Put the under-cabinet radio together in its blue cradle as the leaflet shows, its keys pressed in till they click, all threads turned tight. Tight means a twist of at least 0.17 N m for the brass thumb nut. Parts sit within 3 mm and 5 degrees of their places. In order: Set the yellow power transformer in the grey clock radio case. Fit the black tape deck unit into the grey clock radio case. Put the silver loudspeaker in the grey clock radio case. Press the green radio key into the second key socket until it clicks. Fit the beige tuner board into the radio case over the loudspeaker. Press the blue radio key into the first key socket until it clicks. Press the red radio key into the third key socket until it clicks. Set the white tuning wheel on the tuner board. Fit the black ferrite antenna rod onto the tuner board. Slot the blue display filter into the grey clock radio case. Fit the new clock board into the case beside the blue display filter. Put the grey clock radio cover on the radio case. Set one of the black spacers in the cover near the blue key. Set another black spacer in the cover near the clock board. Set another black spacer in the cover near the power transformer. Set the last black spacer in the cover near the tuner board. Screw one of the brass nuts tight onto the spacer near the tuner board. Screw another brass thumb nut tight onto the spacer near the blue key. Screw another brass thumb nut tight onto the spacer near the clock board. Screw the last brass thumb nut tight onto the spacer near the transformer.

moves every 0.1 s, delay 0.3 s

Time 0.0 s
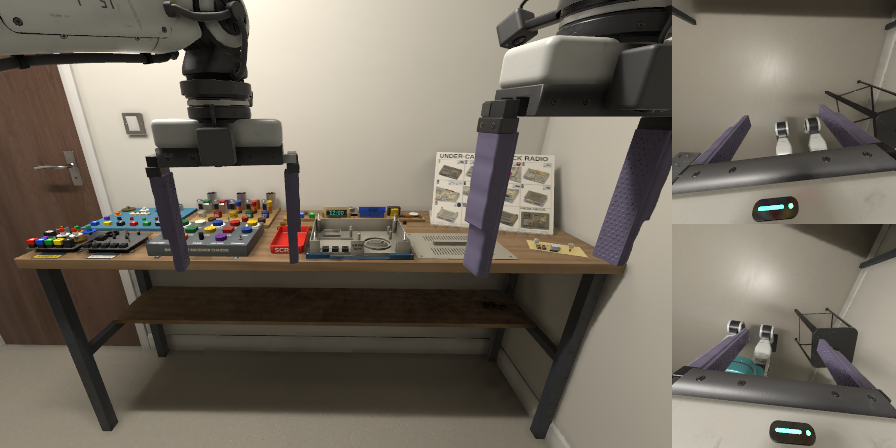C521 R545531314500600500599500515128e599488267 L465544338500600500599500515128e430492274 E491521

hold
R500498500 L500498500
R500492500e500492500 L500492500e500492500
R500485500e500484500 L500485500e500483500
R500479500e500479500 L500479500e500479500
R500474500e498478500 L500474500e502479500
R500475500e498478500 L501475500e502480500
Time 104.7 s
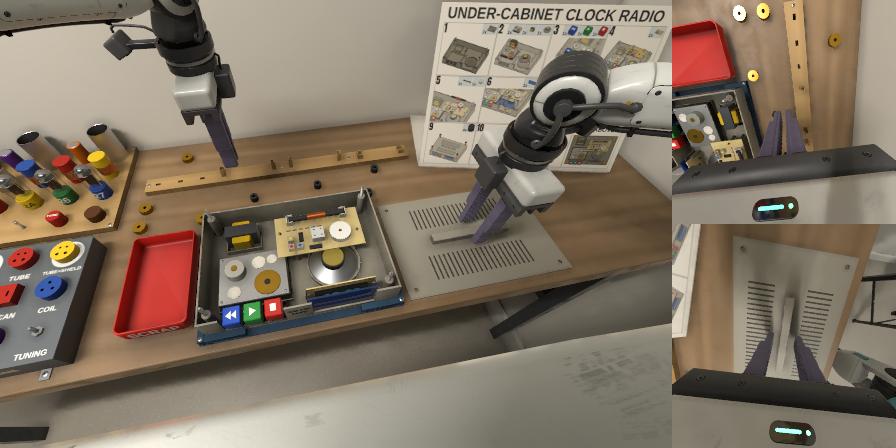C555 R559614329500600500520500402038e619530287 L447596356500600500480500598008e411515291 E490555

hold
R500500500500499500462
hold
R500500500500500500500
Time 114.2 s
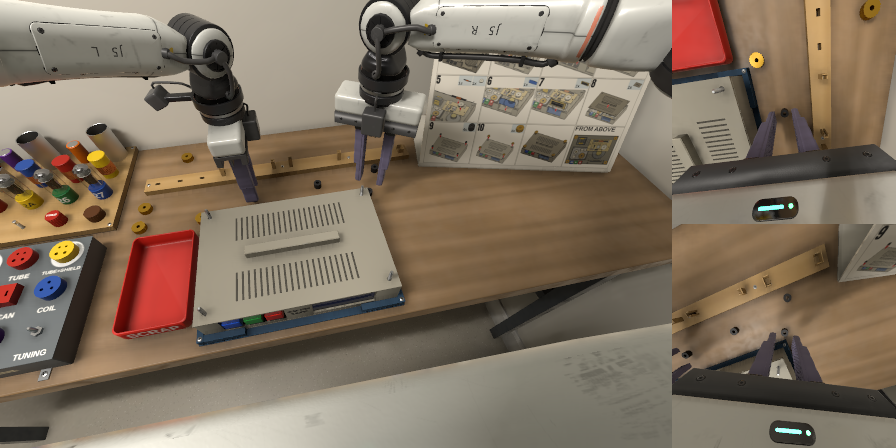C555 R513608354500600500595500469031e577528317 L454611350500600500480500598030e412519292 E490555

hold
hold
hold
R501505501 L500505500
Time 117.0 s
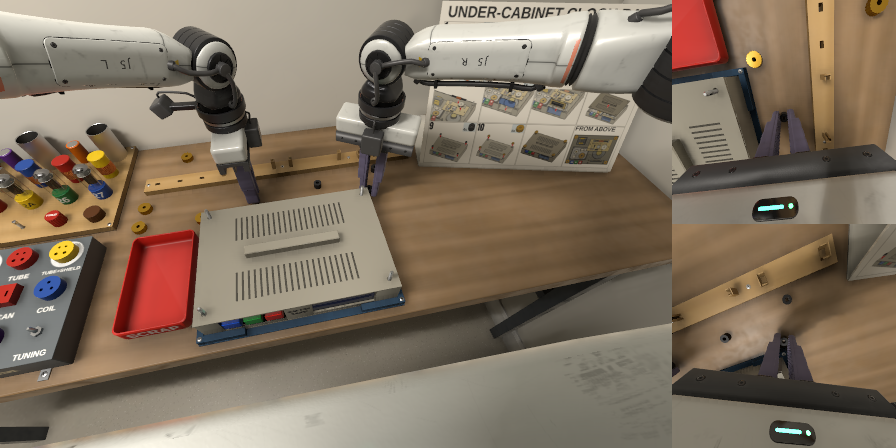C555 R513612354500600500595500468014e577530317 L454611350500600500480500598014e412520292 E490555

R502463470 L497477454e475474478
R502476459 L497486448e475478476
R503489451 L497492446
R503498447 L497494446
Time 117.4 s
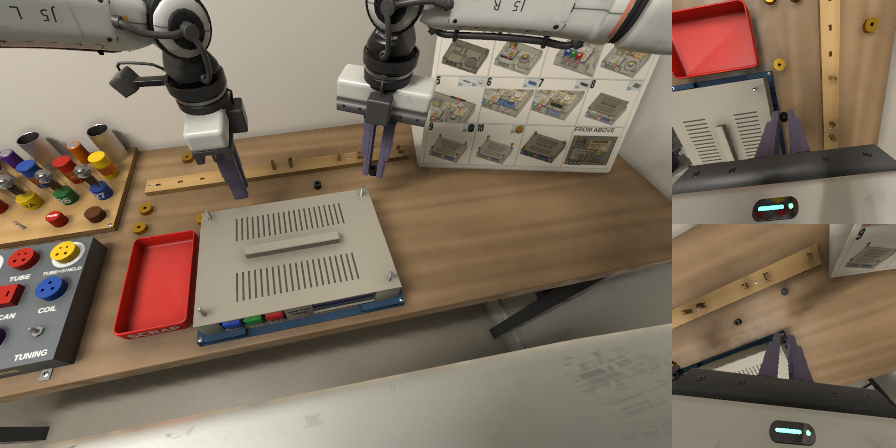C555 R513593347500600501595500469014e581521314 L453598335500600501480499598014e403507284 E490555

R503501447e513494493 L496494447
R503502447e509494494 L497494447
R502502449e506496496 L497495448
R502502455e503498498 L497496454
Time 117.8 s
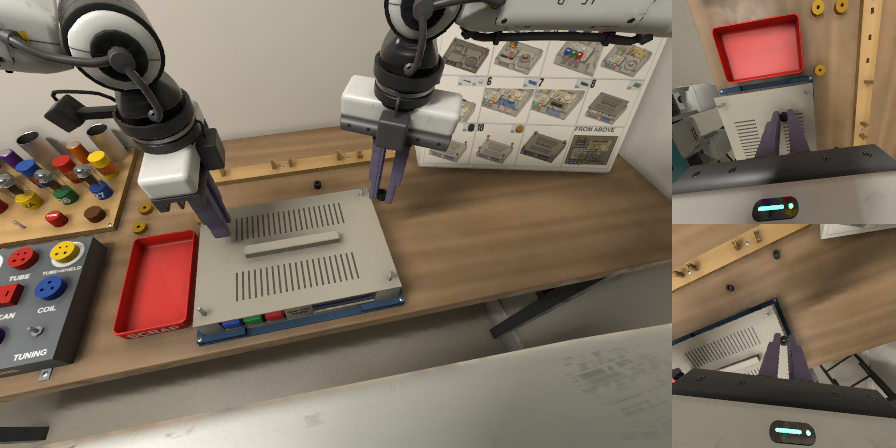C555 R515590327500600501595500469014e587519311 L452594315500600501480499598014e395501276 E490555

R502503463e501497499 L498497461
R502506474 L499502472
R501509484 L499506482
R500508492 L499506492
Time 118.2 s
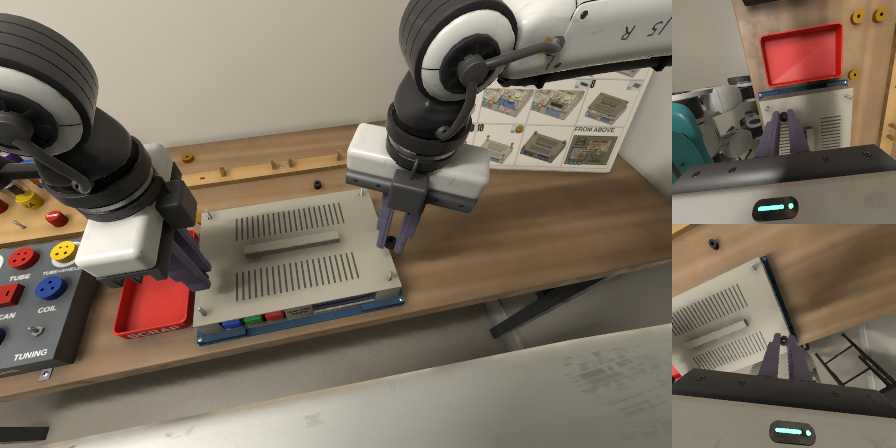C555 R516591304500600501595500468014e590516309 L450592291500600501480499598014e386496264 E490555

R500504498 L500504498
R500502500
L500501500
hold
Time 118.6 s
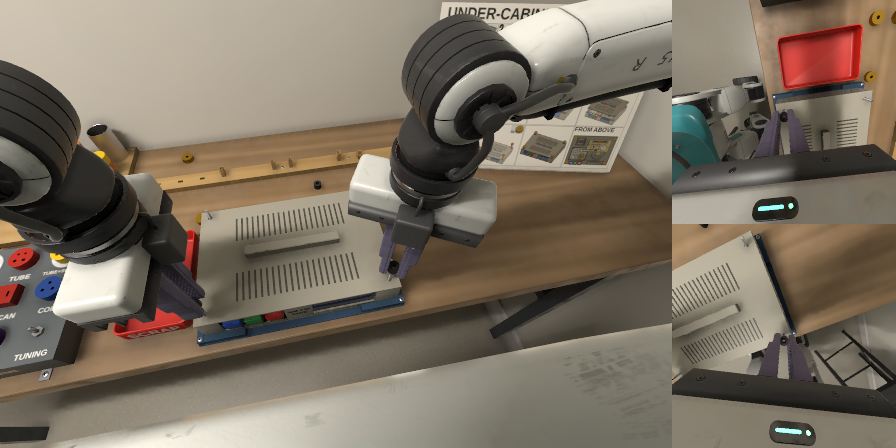C555 R516594300500600500595500469014e590517310 L450594286500600500480500598014e385497263 E490555

hold
R499501500 L500502499
R499503500 L499503499
R500505500 L499505500
R500507500 L500506500
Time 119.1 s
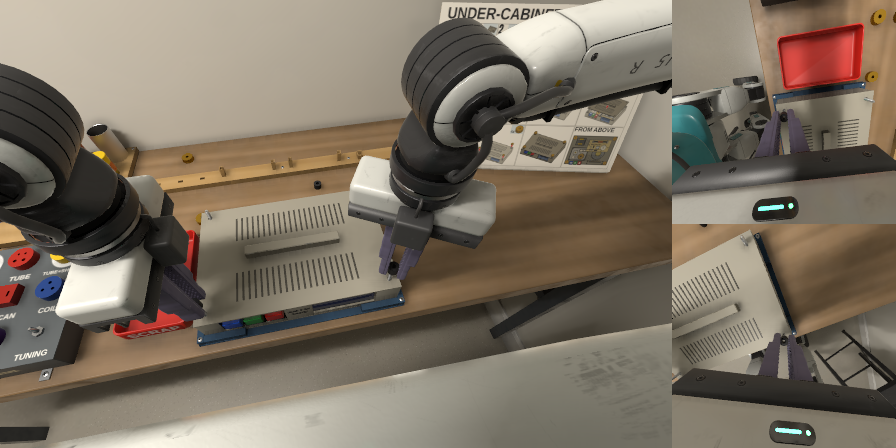C555 R516595300500600500595500469014e590517310 L450595286500600500480500598014e385497264 E490555

R500507500 L500507500
R500506500 L500506500
R500504500 L500504499
hold
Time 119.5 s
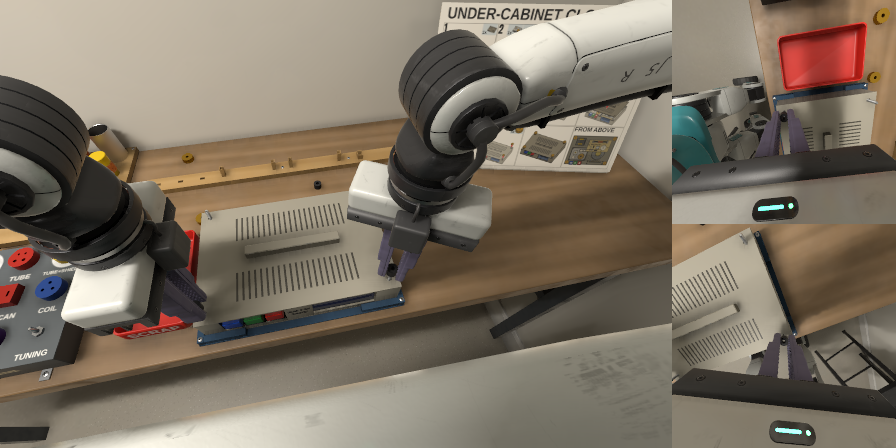C555 R516597300500600500595500469014e590518310 L450597286500600500480500598014e385498264 E490555

hold
R500504499 L499504499
R500507499 L499508499e502500502
R500508500 L500509499
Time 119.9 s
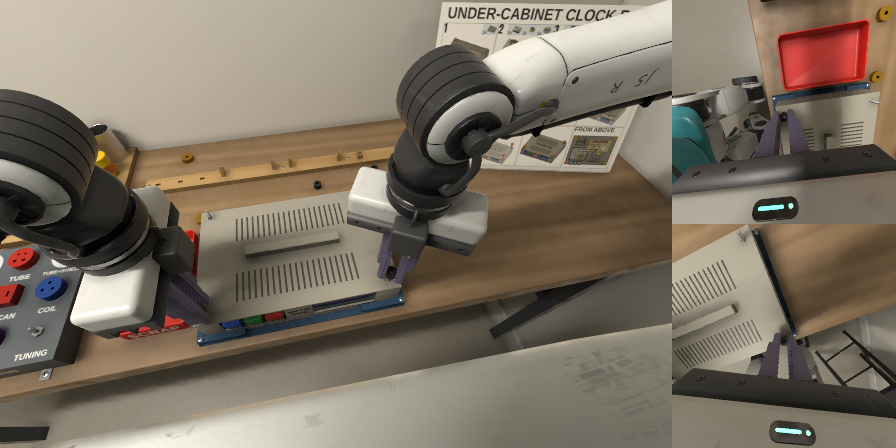C555 R516598300500600500595500469014e589519310 L450598286500600500480500598014e386498265 E490555

R500507500500500500510 L500507499500500500510
R500504500 L499504500
hold
hold
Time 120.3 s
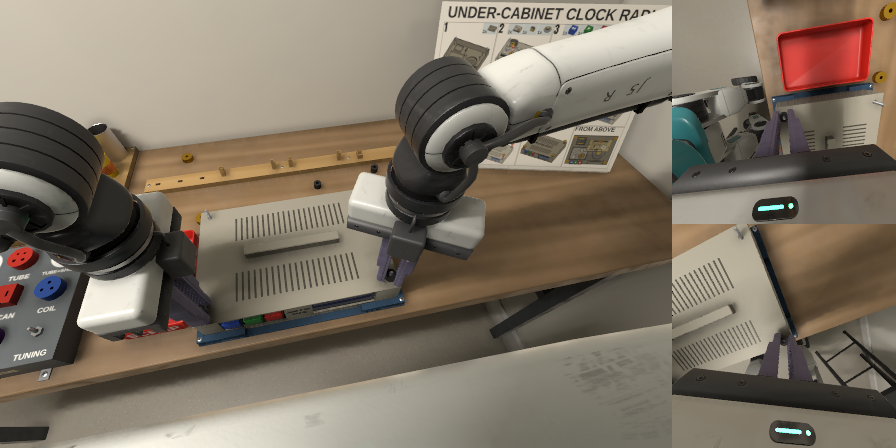C555 R516601300500600500595500469014e589521311 L450601286500600500480500598014e386499266 E490555

hold
hold
hold
hold
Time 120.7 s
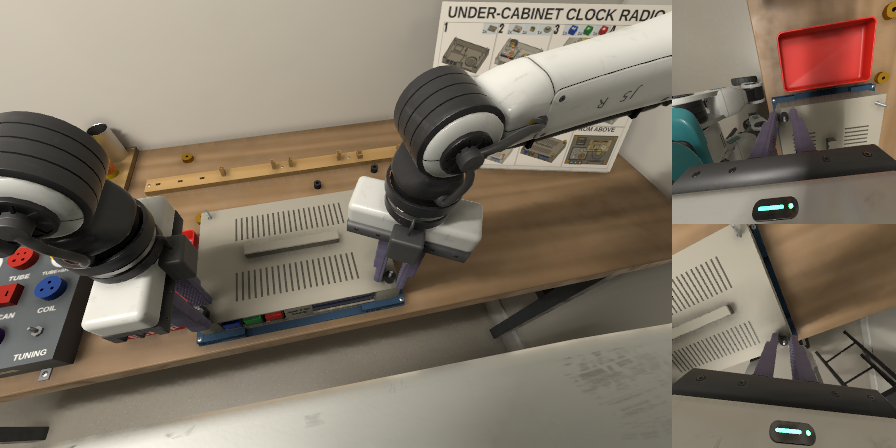C555 R516602300500600500595500468024e589521311 L450602286500600500480500598024e386499266 E490555

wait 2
L500499500
L501489500
L501478502500500500506
L505470511
L511470522
L518483535
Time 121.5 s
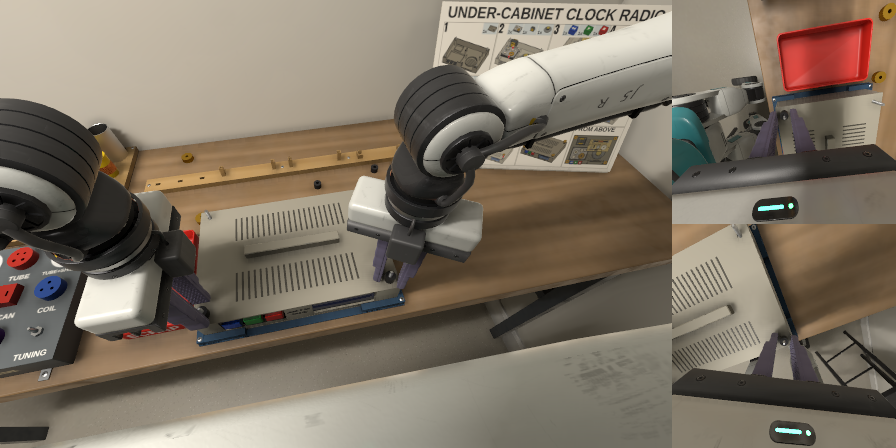C555 R516602300500600500595500468024e589521311 L450597286500600500480500598024e386497264 E490555

L522499544e529500529
L524507548e532505532
L524509548e532510531
L524509548e532513528
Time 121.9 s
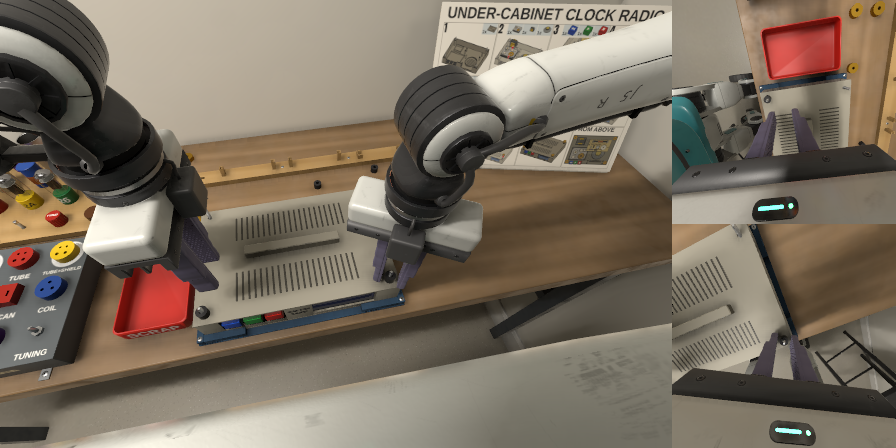C555 R516602300500600500595500468024e589521311 L456589298500600500480500598030e390495267 E490555

L523509548e532515526
L523509549e533518525
L524509549e536519523
L523509548
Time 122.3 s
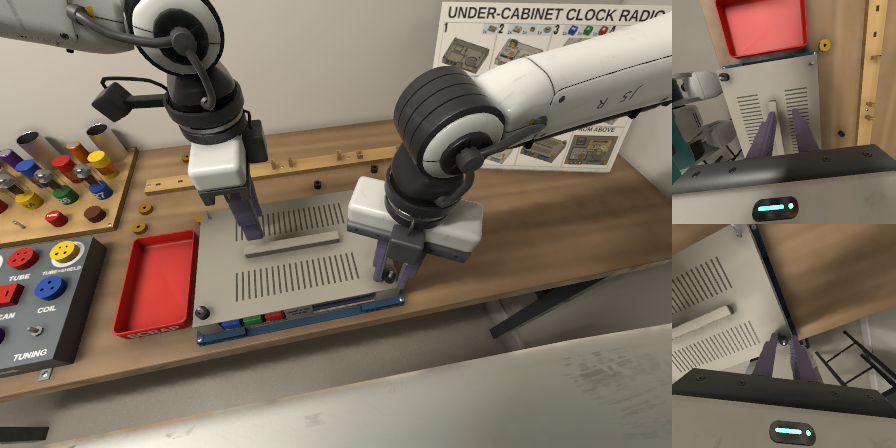C555 R516602300500600500595500468024e589521311 L468593322500600499480501598030e408500284 E490555

L523509548
L522510548
L521513545
L516520534
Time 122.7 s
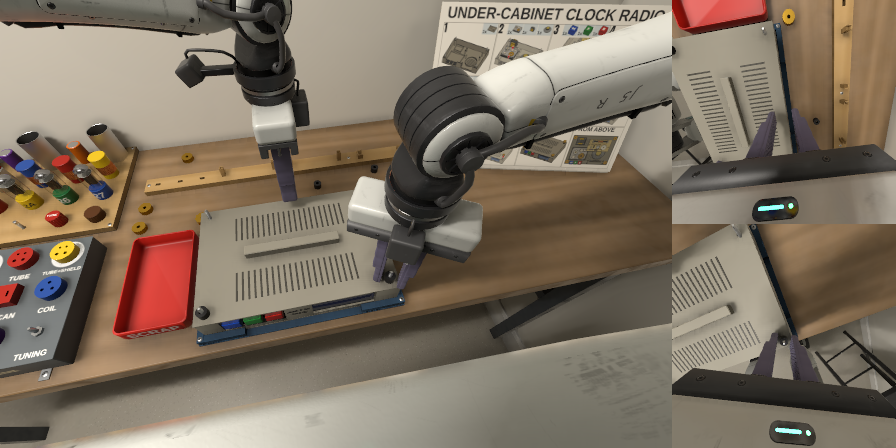C555 R516602300500600500595500468024e589521311 L478596343500600499480501598030e425511293 E490555

L511527523
L505526513
L501522506
L499514503
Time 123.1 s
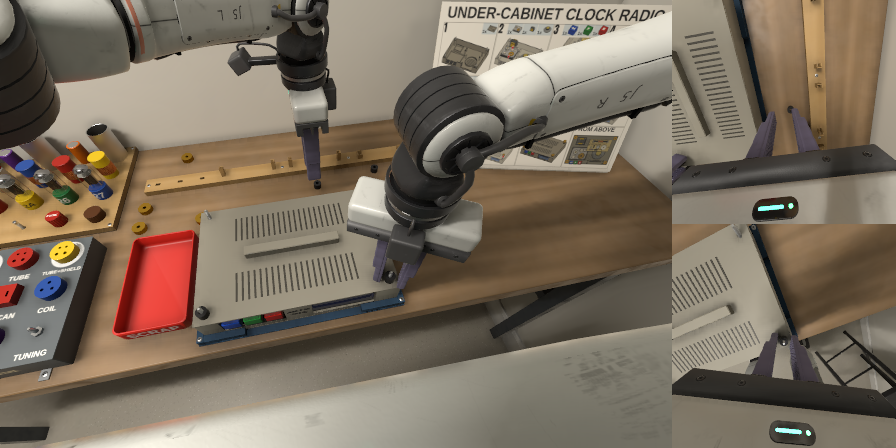C555 R516602300500600500595500468024e589521311 L485603357500600499480501598030e440521297 E490555

L500507501
hold
hold
hold
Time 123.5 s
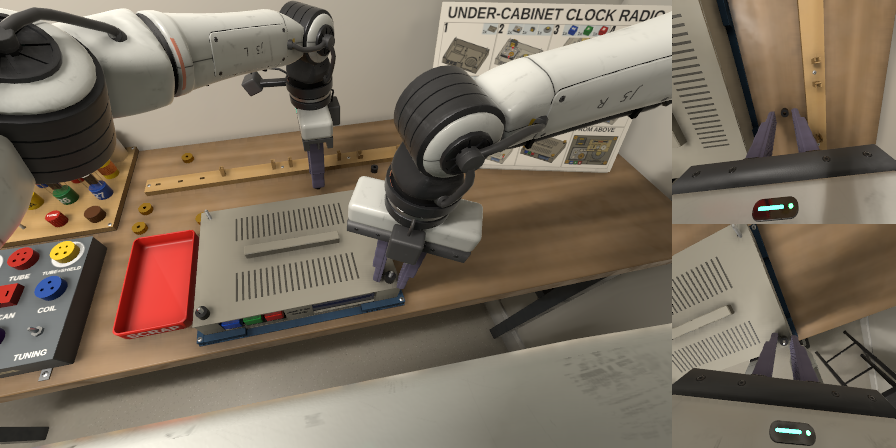C555 R516602300500600500595500468024e589521311 L486611359500600500480500598030e445529298 E490555

L499505501
L500511501
L500513501
L500511501
L500507500
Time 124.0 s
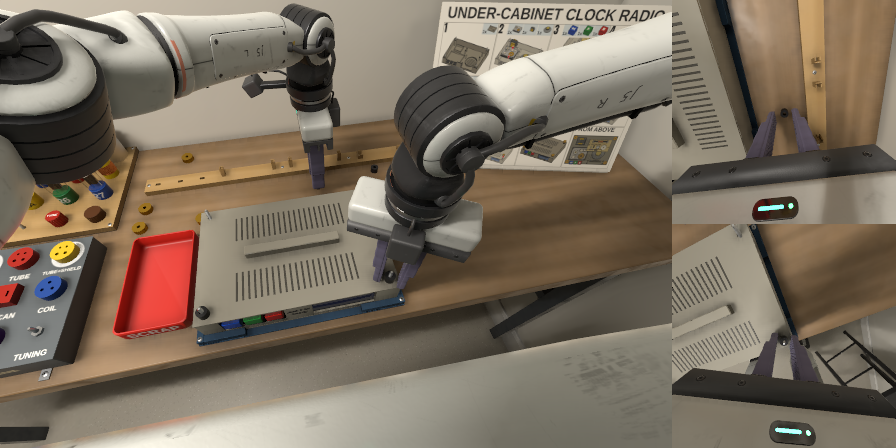C555 R516602300500600500595500468024e589521311 L486613360500600500480500598030e446531298 E490555

hold
hold
L500499500500500500470
hold
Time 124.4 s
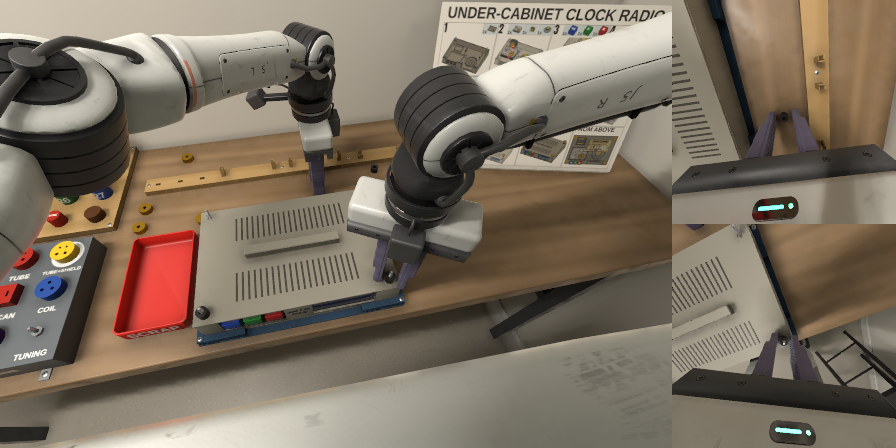C555 R516602300500600500595500468024e589521311 L486617360500600500480500598030e446533298 E490555

hold
hold
hold
hold
hold
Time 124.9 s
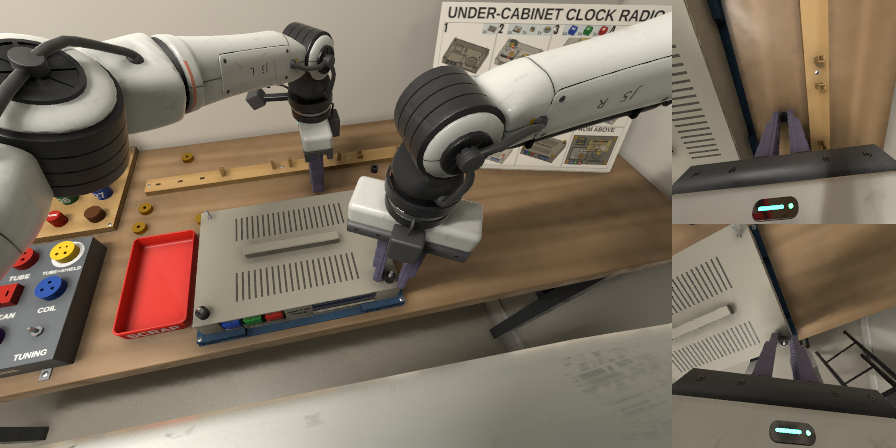C555 R516602300500600500595500468024e589521311 L486617360500600500480500598014e446533298 E490555

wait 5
L500499500
L499489499
L496478497
L486470490
L475467483
R499500500 L465473476e453464492
L460482471
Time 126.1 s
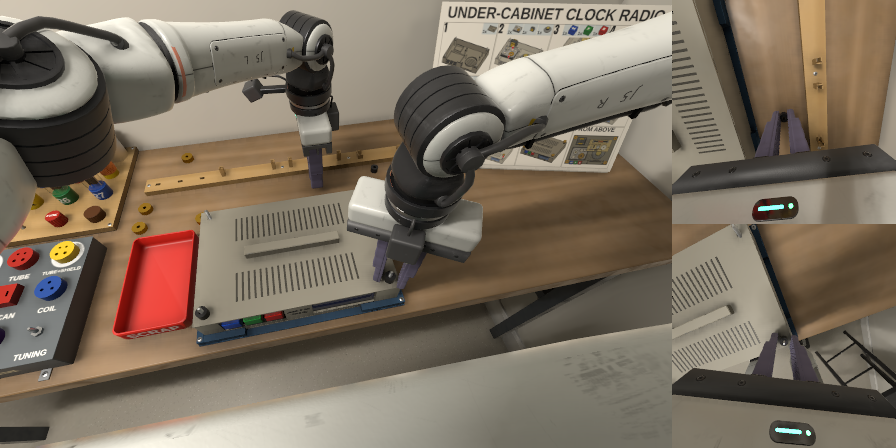C555 R516602300500600500595500468024e589521311 L485612359500600501480499598014e444529298 E490555

L457487469
L456487468
L456487469
L458488470
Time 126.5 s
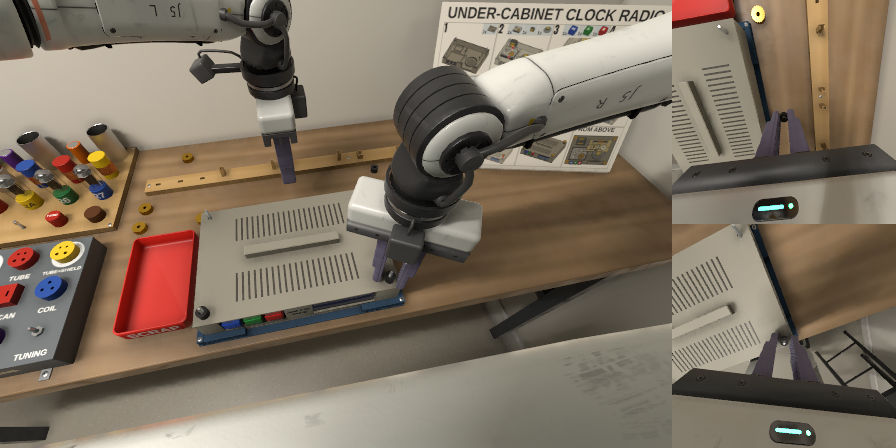C555 R516602300500600500595500468024e589521311 L469599348500600501480499598014e417511292 E490555

L462490473
L468493477e473491478
L477499484
L485504490
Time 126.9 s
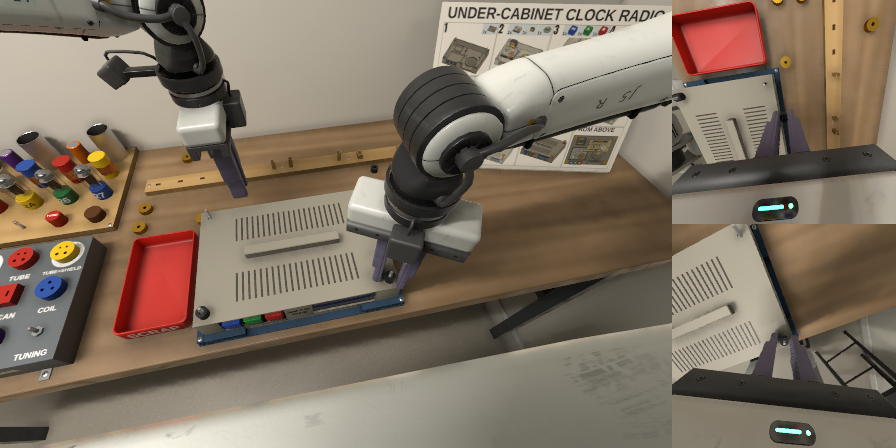C555 R516602300500600500595500468024e589521311 L451594334501600501480499598014e398505281 E490555

L492505495
L497503498
L500502500
hold
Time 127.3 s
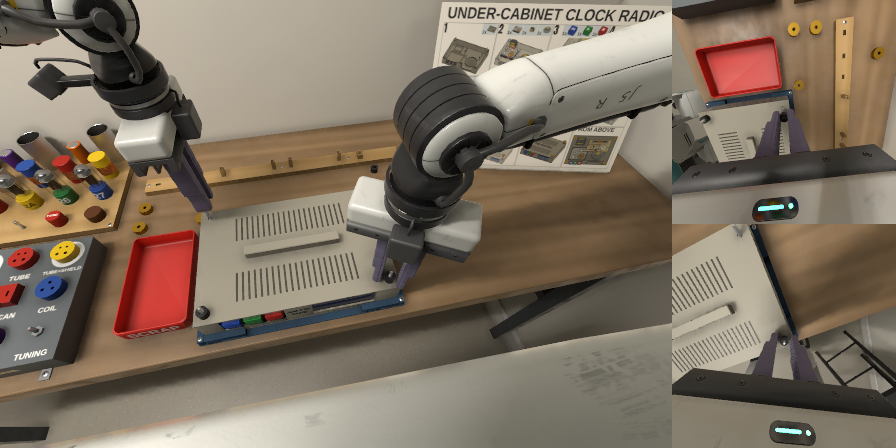C555 R516602300500600500595500468024e589521311 L442594328500600500480500598014e392504275 E490555

hold
hold
R500490500 L499501500
R500479502500499500506 L499503500
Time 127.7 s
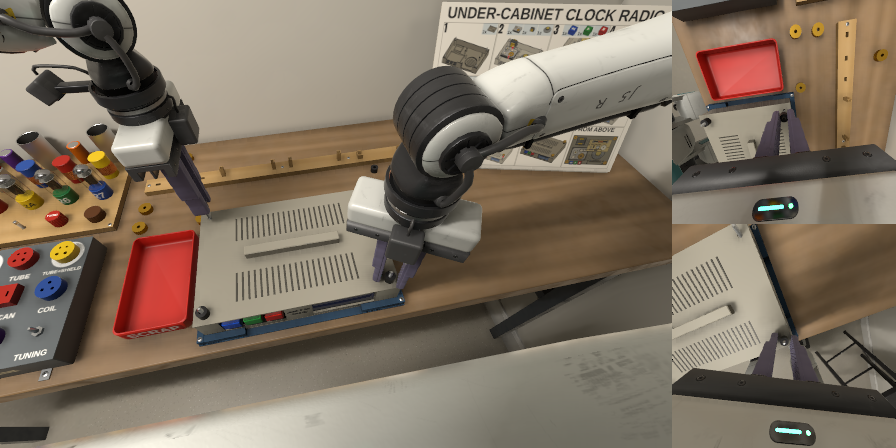C555 R516602300500600500595500468024e589521311 L441594328500600500480500598014e392504276 E490555

R500470510500498500500 L499505500
R501468520500496500500 L500507500
R501481534500493500500e503493496 L500507500
R501496545499491500500e499500500 L500507499
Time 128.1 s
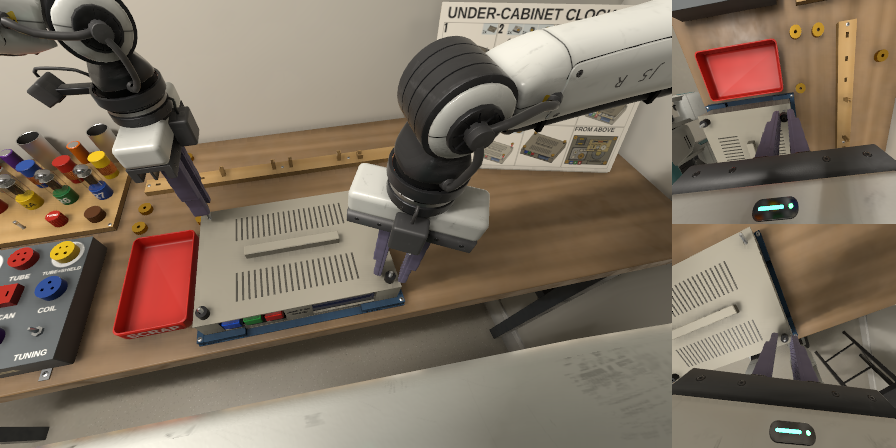C555 R516596301500600500595500470025e590519310 L441595328500600500480500598014e392505276 E490555

R501504550500489500500
R500507551501489500500
R500508551501489499500 L500500500
R501507551501489499500
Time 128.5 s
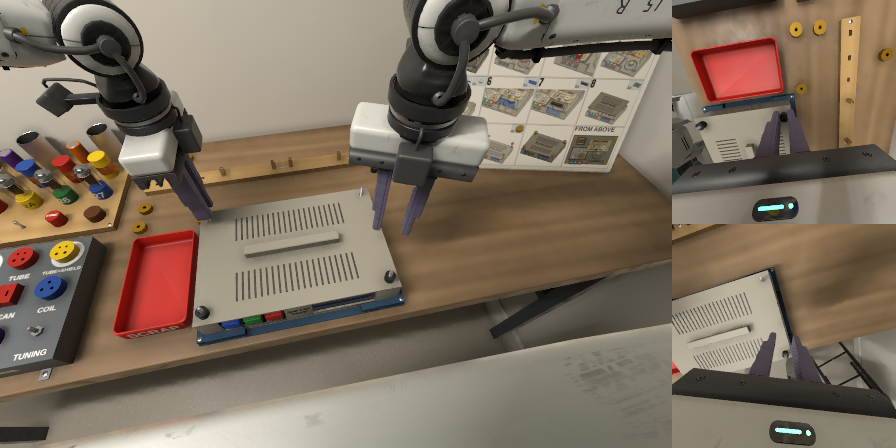C555 R516589317500600499598500480030e591516309 L441598328500600500480500598014e392506276 E490555

R501507551501490500500
R501507550501490500500
R500508550501489500500
R500508550501489500500
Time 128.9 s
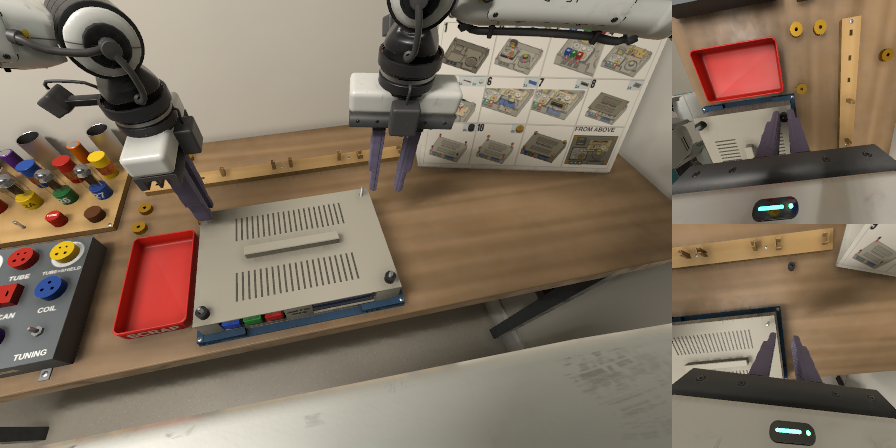C555 R517592342500600499600500499030e585521313 L441598328500600500480500598014e392506276 E490555

R500514547501490500500e473508509
R500521540501492500500
R500527527502495500500
R499530513502497500500
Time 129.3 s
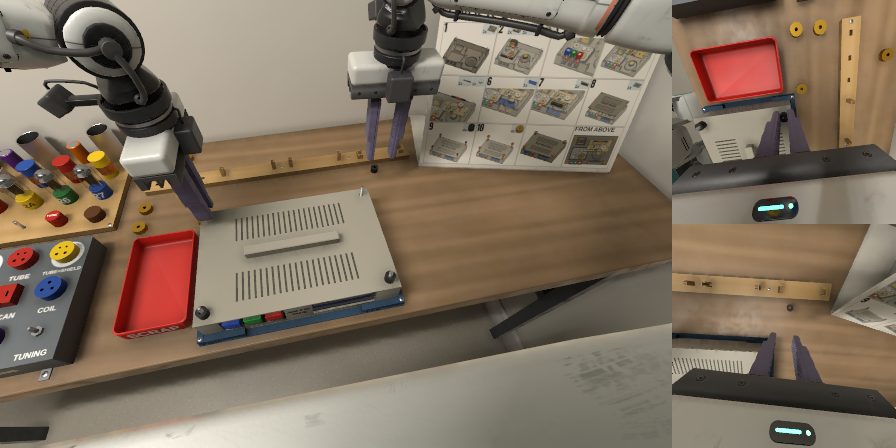C555 R517595361500600499599500513030e578524316 L441598328500600500480500598014e392506276 E490555

R499526505
R500519501
R500511500
R500505500
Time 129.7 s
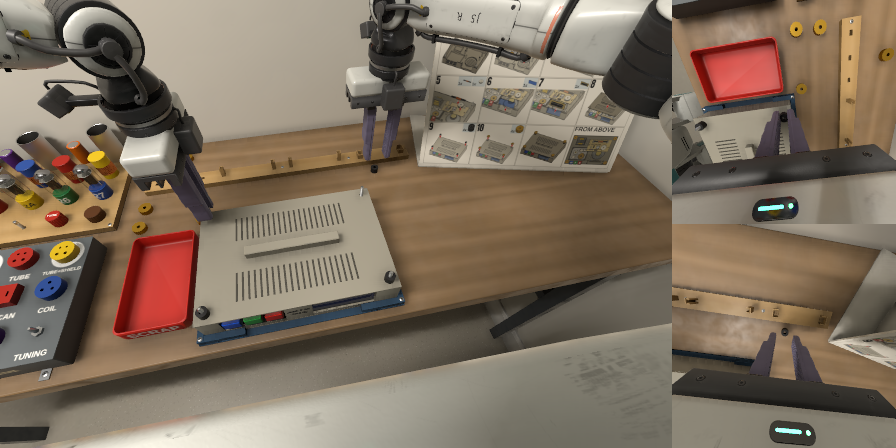C555 R517608371500600499598500520030e569532318 L441598328500600500480500598014e392506276 E490555

hold
hold
hold
R500506500 L500504500
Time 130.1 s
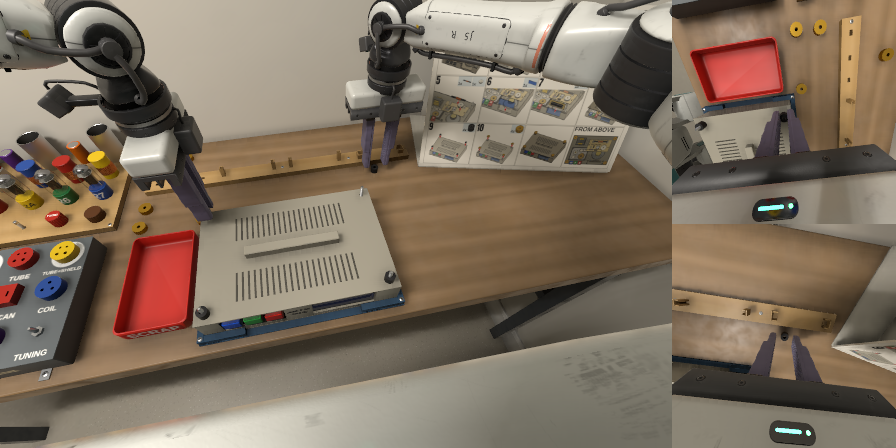C555 R517611371500600500598500520030e569533318 L441598328500600500480500598014e392506276 E490555

R501511501 L500507500
R501513501 L500508500
R500511500 L500508500
R500507499
hold
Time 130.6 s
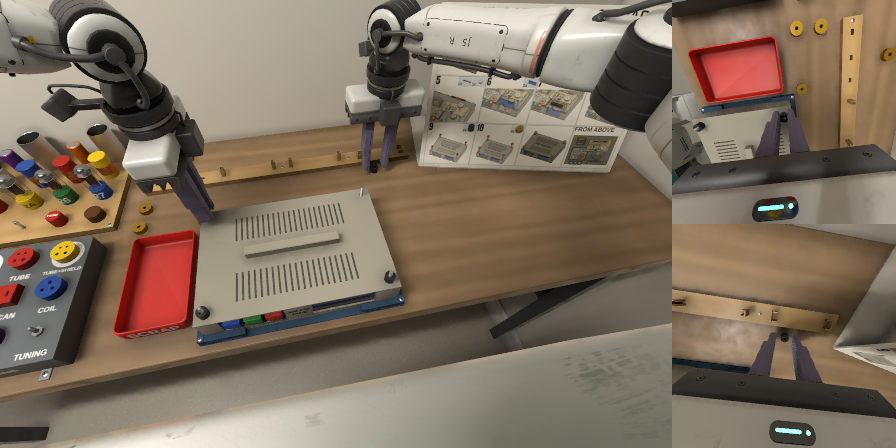C555 R517614371500600500598500520030e569534318 L441600328500600500480500598014e392507277 E490555

hold
R500500500500500500470 L500500500500500500510
hold
hold
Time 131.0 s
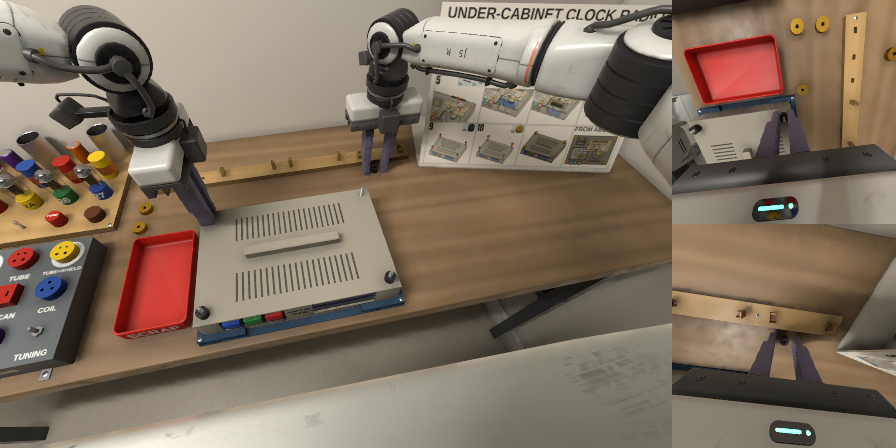C555 R517617371500600500598500520030e569536319 L441602328500600500480500598014e392508277 E490555

hold
hold
hold
hold
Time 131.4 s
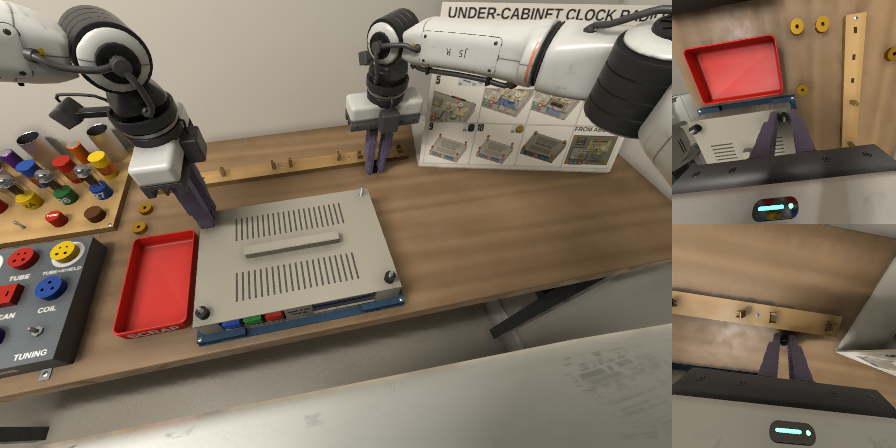C555 R517617371500600500598500520014e569536318 L441602328500600500480500598024e392508277 E490555

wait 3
L500498500
L500490500
R500498500 L498482501500499500516
R500490500 L490479504500496499500
R499481498 L481482507501493498500
R497471491 L470498511502489498500e486502488
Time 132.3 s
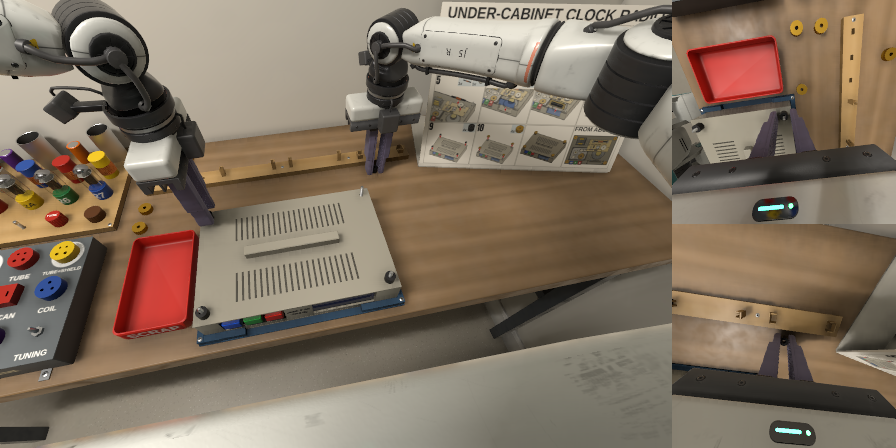C555 R517617371500600500598500520014e569536318 L441598328500600500479500598024e392506276 E490555

R495464483 L462514515502486497500e485509490
R492466473 L460521516502485497500
R488473465 L459522515502485497500e482522492
R487480461 L460521515502485497500e482525491
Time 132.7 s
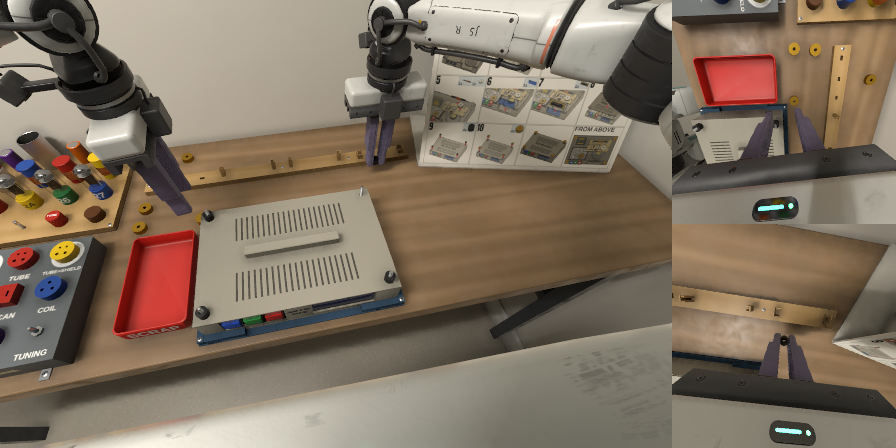C555 R516607369500600501598500520014e571532318 L431595332503600502467499594040e387506272 E490555

R487485460 L462519515502486497500
R489488465 L468517513502488497500
R491491471 L474513510501490497500
R493498480e501496499 L481510508501493498500
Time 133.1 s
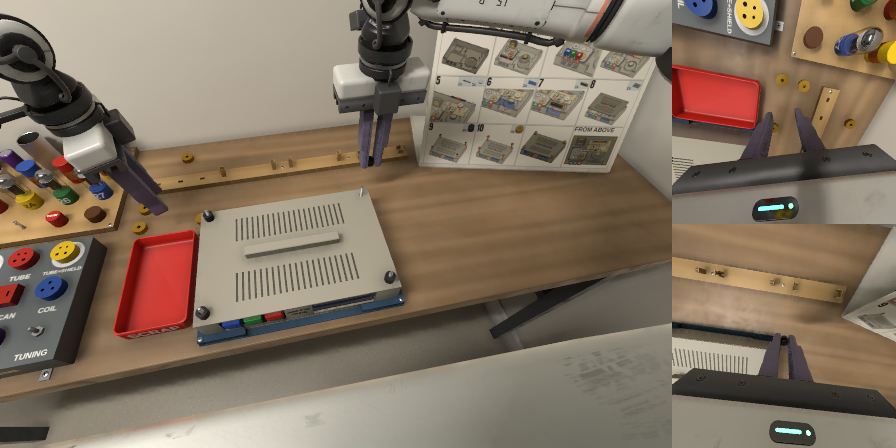C555 R511595353500600501598500520014e576525316 L413605339507600506446499584040e380515269 E490555

R496505488e499498500 L486507506501495499500
R498506494 L492504504
R500504498 L496502502500499500500
hold
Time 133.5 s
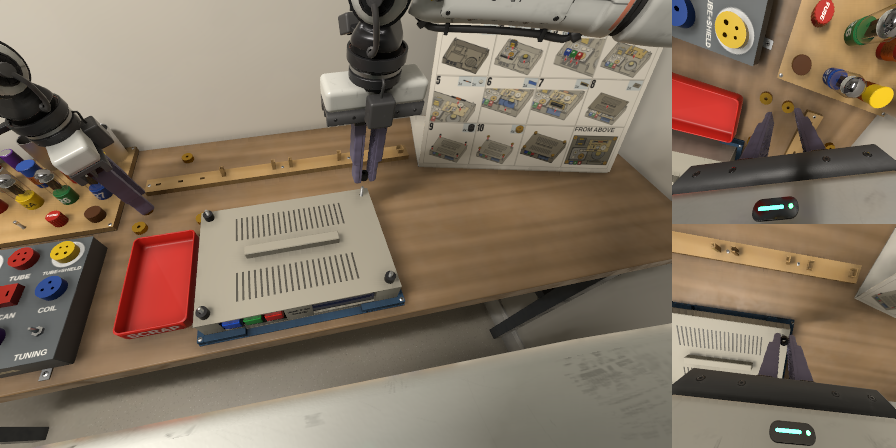C555 R508593342500600500598500520014e578522315 L402610343511599509434501575040e377521267 E490555

hold
hold
R500502500 L501505500
R500504500 L501511500
R500506500 L500513500
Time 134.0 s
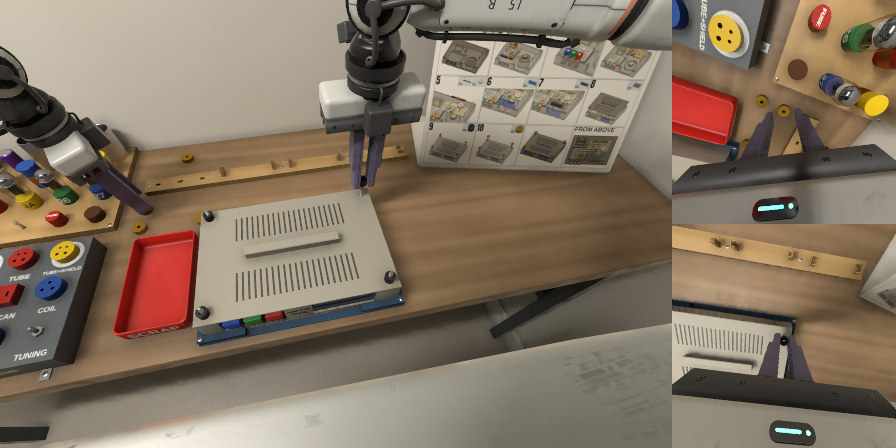C555 R508594341500600500598500520014e578522315 L401611343511599509434501575040e377522268 E490555

R500506500 L500511500501500500460
R500506500 L500507501
R500506500
R500504500
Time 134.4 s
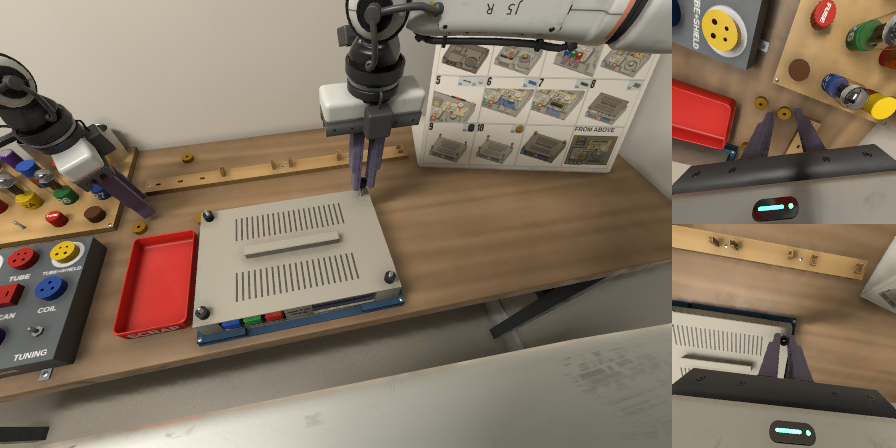C555 R508596341500600500598500520014e578523316 L401615343511599509434501575040e378523268 E490555

hold
R500500500
hold
hold
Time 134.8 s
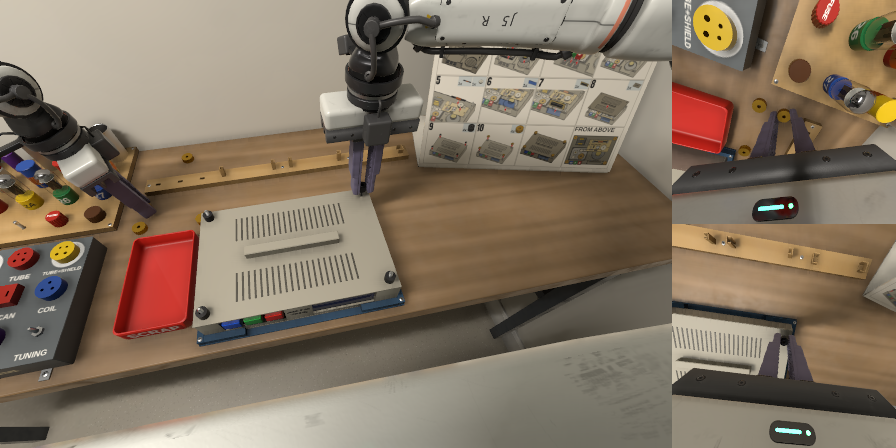C555 R508598341500600500598500520014e578524316 L401616344511599510434500575022e377524268 E490555

hold
hold
R500504500
R500507500
R500508500
R500508500500500500510
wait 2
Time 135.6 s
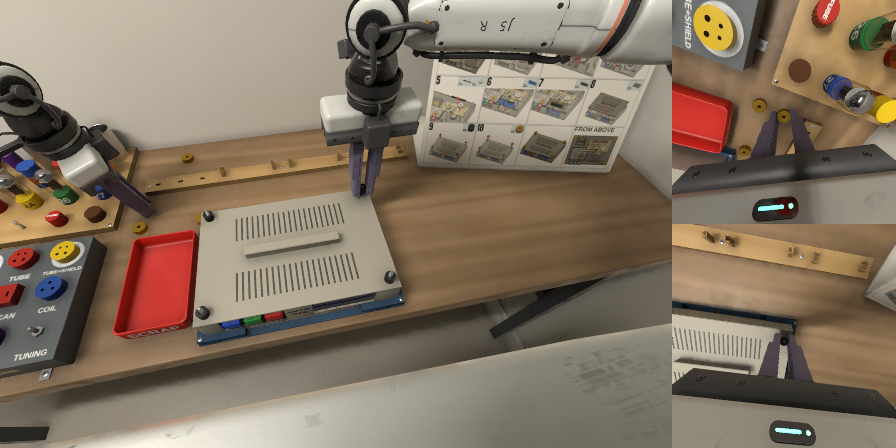C555 R508600341500600500598500520014e578525316 L401616344511599510434500575022e377524268 E490555

hold
hold
hold
hold
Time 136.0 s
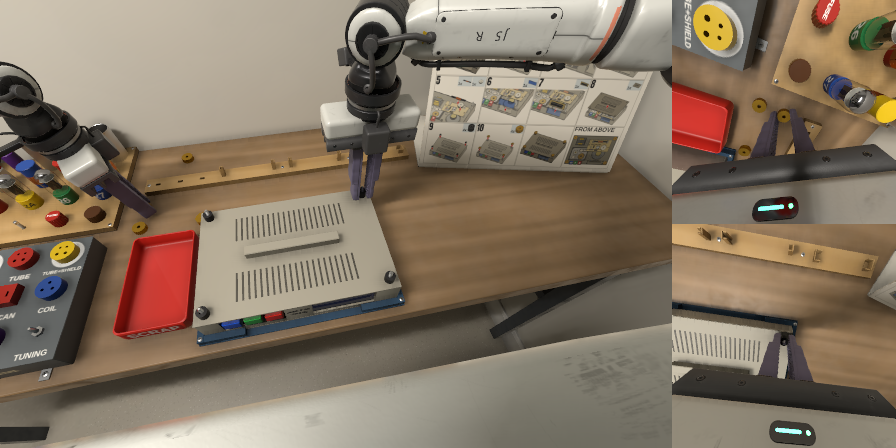C555 R508602341500600500598500520024e578526316 L401616344511599510434500575022e377524268 E490555

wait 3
R500498500
R500489500
R500478500
R501468502500504500500
R503465505500510500500
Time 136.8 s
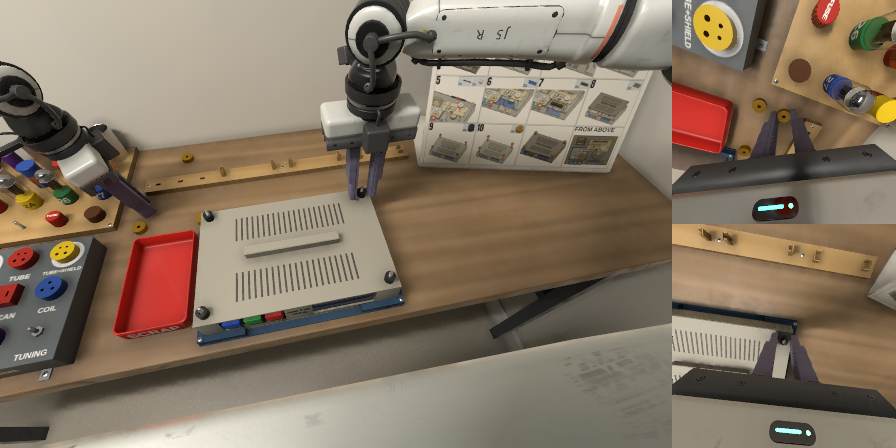C555 R508601341500600500598500520024e578525316 L401616344511599510434500575022e377524268 E490555

R505476507500514500500
R506491508500517500500
R507499509500518500500
R507499509500518500500e503496498
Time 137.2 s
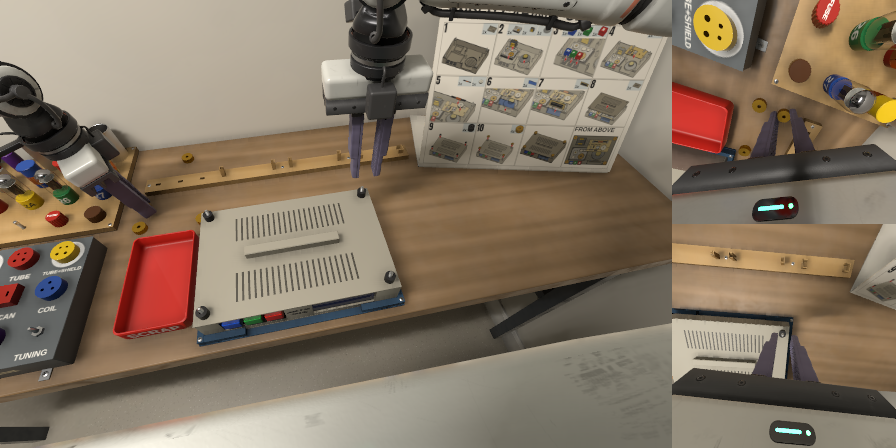C555 R509587343500600500600500507024e578519315 L401616344511599510434500575022e377524268 E490555

R506499509500519500500e500495499
R506499509500518500500
R506500509500518500500
R507499509500518500500
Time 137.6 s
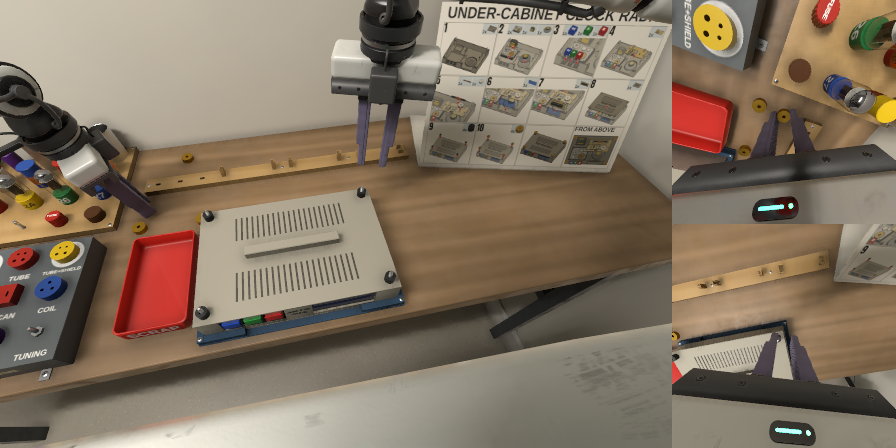C555 R512586347500600500598500479024e579518314 L401616344511599510434500575022e377524268 E490555

R507499509500518500500
R506499510500518500500 L500498500
R506499510500519500500 L502488500
R506499509500519500500 L506477500500501500500
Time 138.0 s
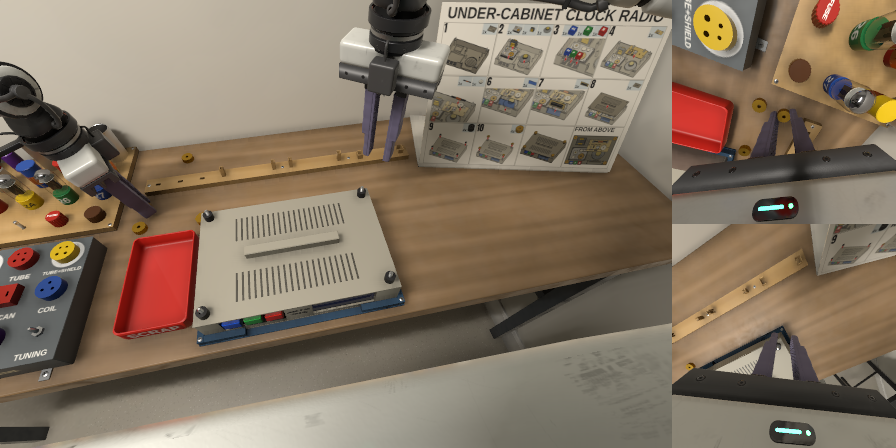C555 R515586351500600500588500452024e580518314 L401616344511599510434500575022e377524268 E490555

R507499509501518500500 L519471499499504501500
R507499509501518500500 L534471499499507501500
R507500509500518500500 L546478499500510500500e514483511
R507500509500518500500 L552488499500511500500e518488516
